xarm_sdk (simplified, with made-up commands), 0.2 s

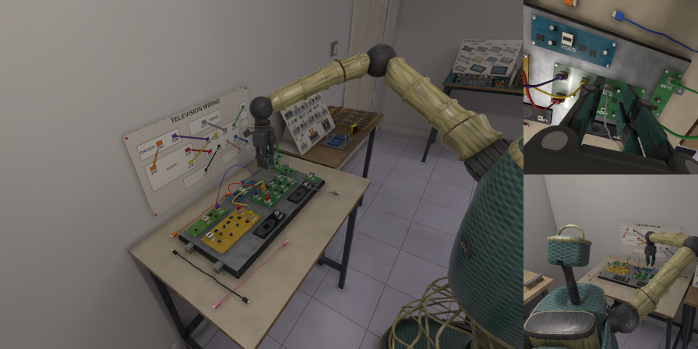R 794 -381 144, -1 1 -100, -43 -90 0, 27. Base. Camera 584 549 718, 20 -81 -55, -98 -20 -7
arm.set_servo_cartesian([794.2, -380.5, 144.4, -179.9, 0.7, -25.4])
arm.set_gripper_position(205)
base.move(0.0, 0.0, 0.0)

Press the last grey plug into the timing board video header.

arm.set_servo_cartesian([790.0, -378.1, 198.9, -179.9, 0.7, -18.9])
arm.set_gripper_position(304)
